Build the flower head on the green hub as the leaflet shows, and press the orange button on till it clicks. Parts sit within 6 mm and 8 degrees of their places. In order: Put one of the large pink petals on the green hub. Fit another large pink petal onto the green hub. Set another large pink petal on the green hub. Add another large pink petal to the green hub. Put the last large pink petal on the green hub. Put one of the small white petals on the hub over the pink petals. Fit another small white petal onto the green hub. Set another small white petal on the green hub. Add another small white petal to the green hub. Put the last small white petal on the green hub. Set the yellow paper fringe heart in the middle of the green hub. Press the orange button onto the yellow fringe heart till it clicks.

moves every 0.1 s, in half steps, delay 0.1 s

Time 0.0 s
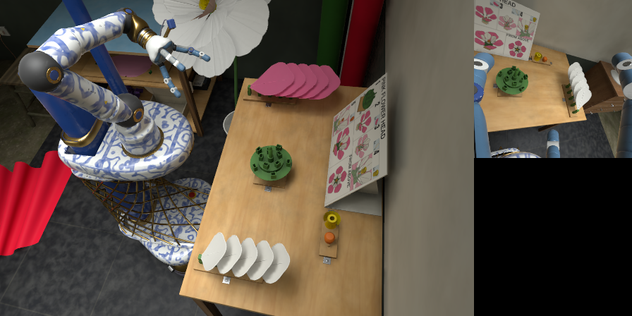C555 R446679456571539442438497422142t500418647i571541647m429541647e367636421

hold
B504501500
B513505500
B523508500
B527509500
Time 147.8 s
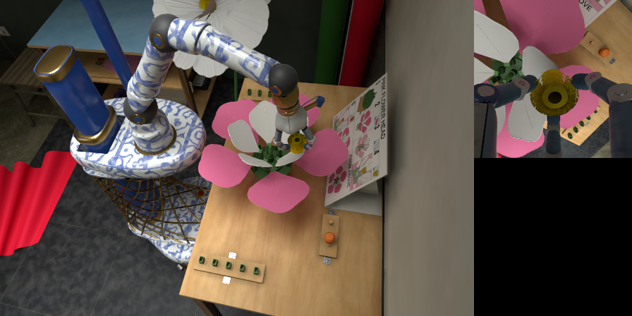C555 R519711416516599502487504401045t500471646i529517646m476515646e436634453

R442532572
R451542558
R461550546
R470562535
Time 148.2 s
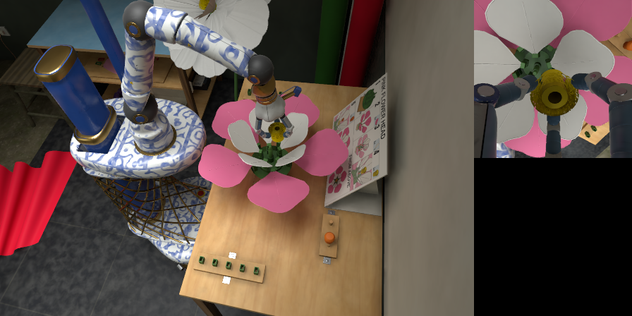C555 R507719430516599502487504401045t500471646i529517646m476515646e425630456

R479568525
R488562514
R495550506
R497528503t500515495i481489493m518489492
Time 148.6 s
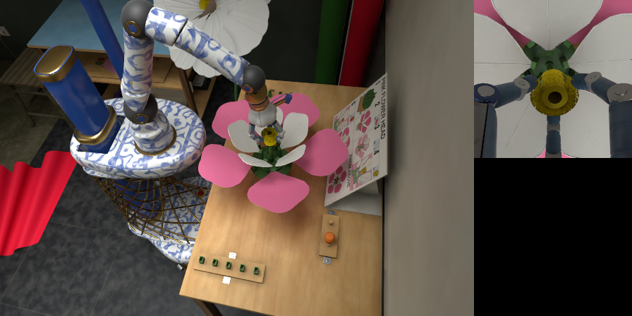C555 R503733435515599502487504401045t500471646i529517646m476515646e428631457

R500508500
R500500500
hold
R500500500
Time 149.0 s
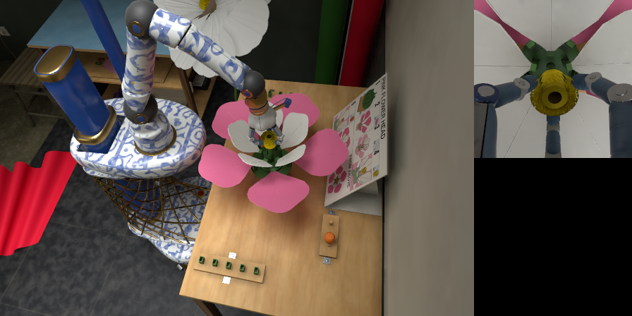C555 R503735435515599502487504401045t500471646i528517646m475515646e429631457

R500502500
R500506503497500500500
R500510503496500502500
R500510503
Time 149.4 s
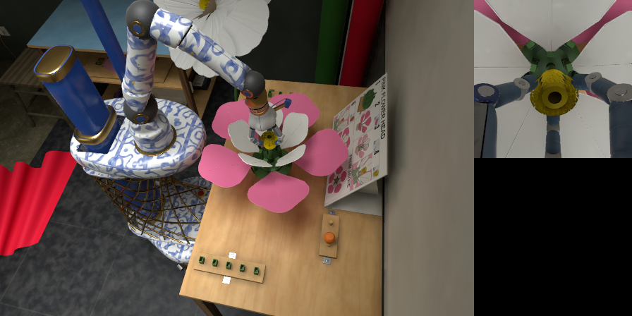C555 R503737436514599500487502401045t500471646i528517646m475515646e429631457

R500510500499500502500
R500510500
R499510502i482488493m519490491
R500510500
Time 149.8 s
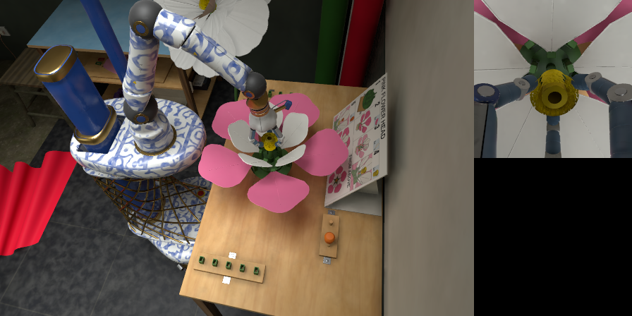C555 R503739436514599500487502401045t500471646i528517646m475515646e431632458

R500510500
R500510500
R500508500
R500508500
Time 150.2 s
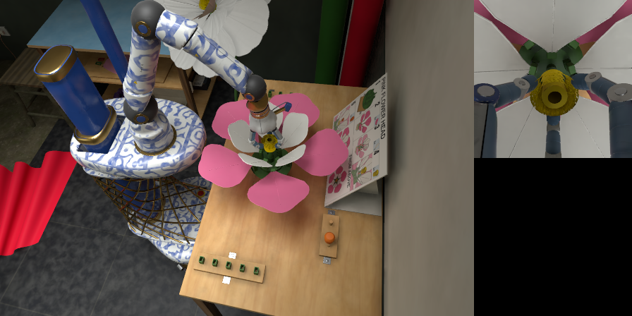C555 R503741436514599500487502401045t500471646i529517646m476515646e432632458

R500508500
R500508500
R498508499
R500510500
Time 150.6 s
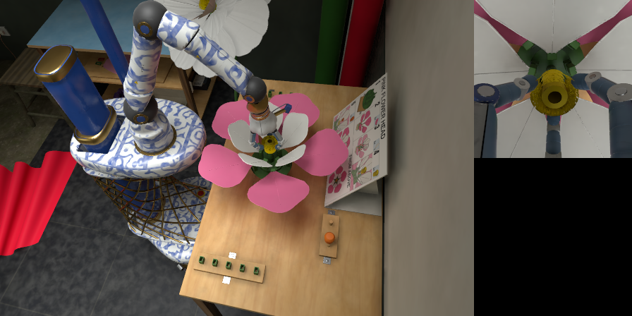C555 R503743436514599500487502401044t500471646i529517646m476515646e433633458

R500510500
R499510502
R499510502
R500512500
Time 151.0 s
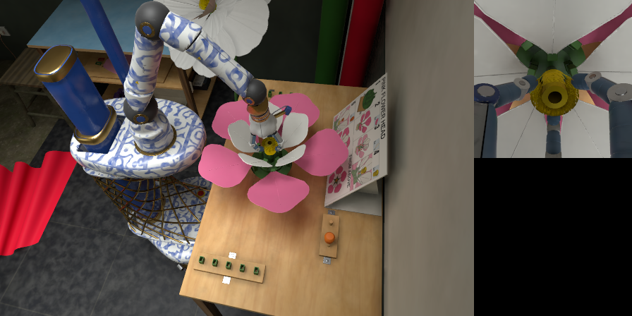C555 R503745436514599500487502401044t500471646i529517646m476515646e434633458

R500512500
R499510502
R499510502
R500510500
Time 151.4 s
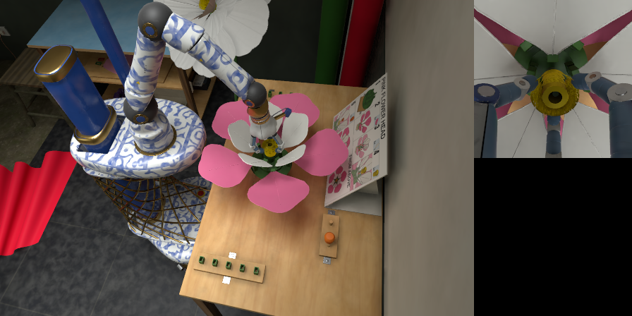C555 R503748436514599500487501401044t500471646i529517646m476515646e436634458

R500496500
hold
hold
hold
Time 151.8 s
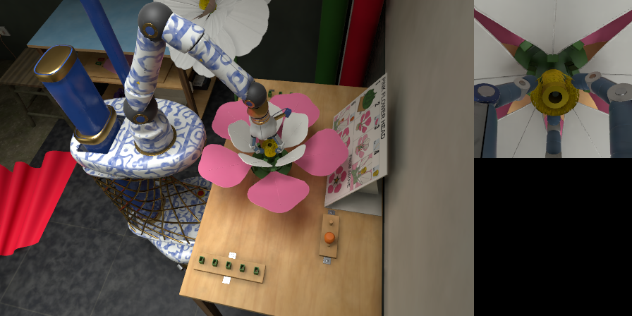C555 R503748436514599500487502401044t500471646i529517646m476515646e436634458

hold
Ri480489492m518489491
R499500502
R499502502
R499504502
R499506502
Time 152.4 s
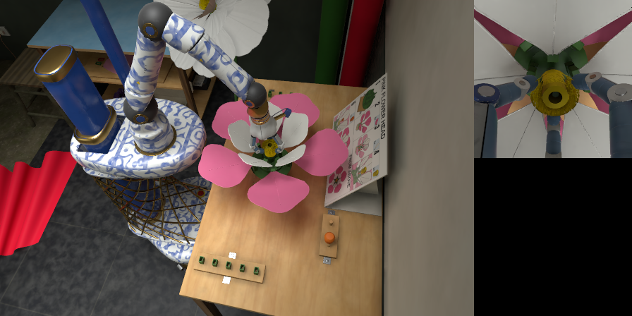C555 R503748436514599500487502401044t500471646i529517646m476515646e436634458

R499510502
R497512500
R497512500
R499512502
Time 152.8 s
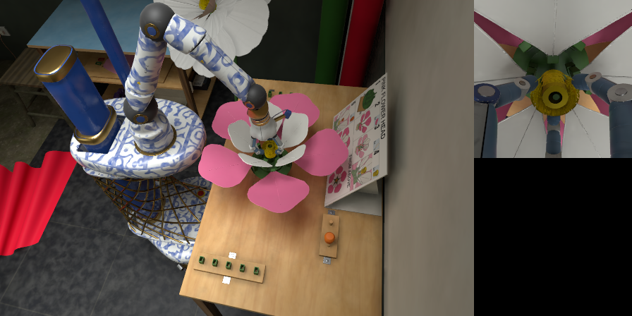C555 R503750436514599500486502401044t500471646i529517646m476515646e437635458

R497512503
R497512503
R497512500
R497510500
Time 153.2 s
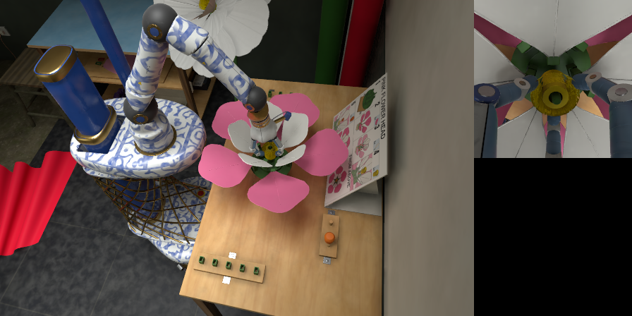C555 R503752436514599500487501401044t500471646i529518646m476515646e439636458

R497508503
R500500500
R499498502
hold
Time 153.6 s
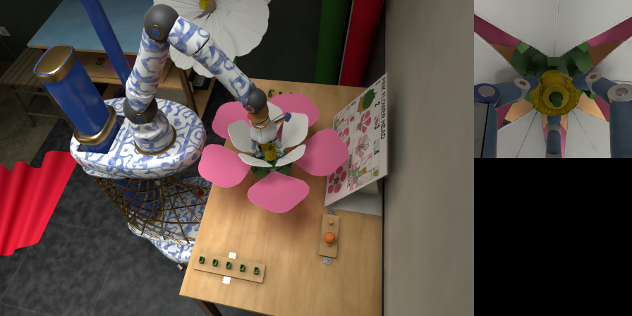C555 R503753436514599500486502401044t500471646i529518646m476515646e439636457

R497500500
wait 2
Rt500513495i482488493m517489492
Rt500506498i491494497m508494497
Rt500499500i499500500m500500501
Ri501501500m499501500
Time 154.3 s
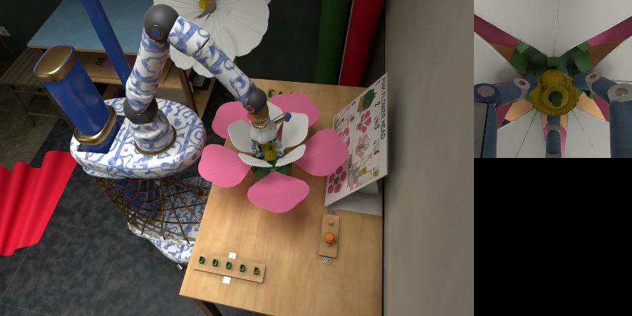C555 R503753436514599500487502401046t500470646i530518646m475515646e439636457

Rt500499500i501501500m499501500
R499500502t500498500i501501500m498501499
Rt500497500i502501500m497501500
Rt500492500i505502500m494503500
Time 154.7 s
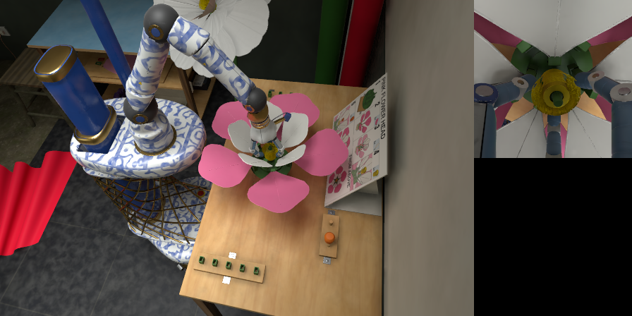C555 R503753436514599500487502401051t500468647i532520647m473517646e439636458

Rt500492500i505502500m494502501
Rt500495500i503501500
Ri500499500
R500490500t500497501i497498500
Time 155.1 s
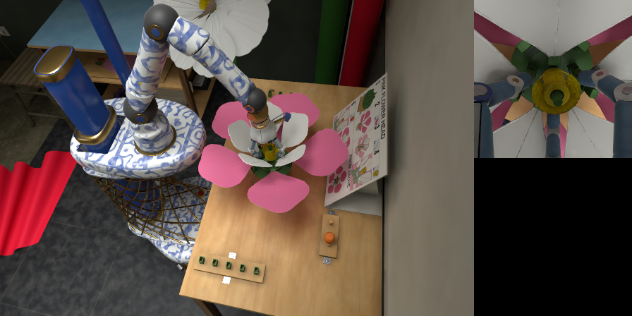C555 R503753436514599500487502401061t500464646i536521647m468519647e439636458

R500474500t500496501m499500500
R500450500t500498500
R501428498500500497500t500500499
R506414490498500493500t500501500
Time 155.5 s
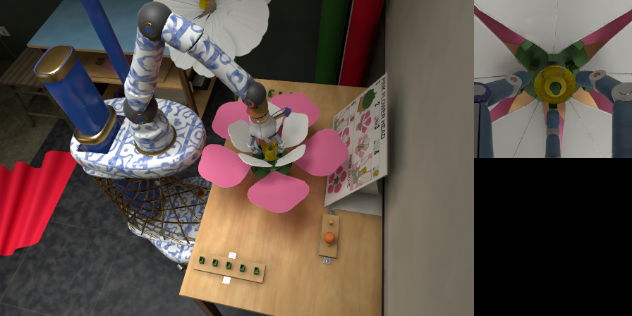C555 R503743436515599500487502401061t500460647i534519647m467519647e432632458

R511404481496500492500t500501500
R517408473493500489500
R522422464493500486500
R530438452492502485500
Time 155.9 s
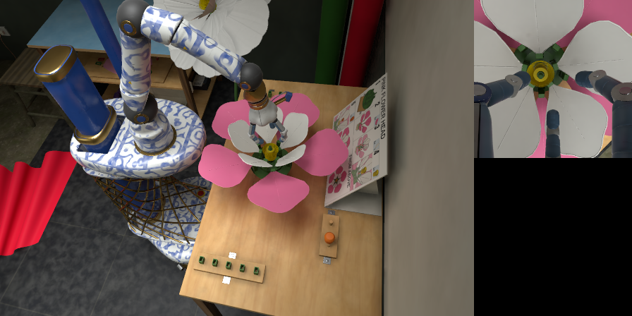C555 R507723430523597496487499401061t500461647i534519647m467519647e422629456

R534450440490502484500
R542464431489500483500
R548478420487500481500
R553494412486502486500
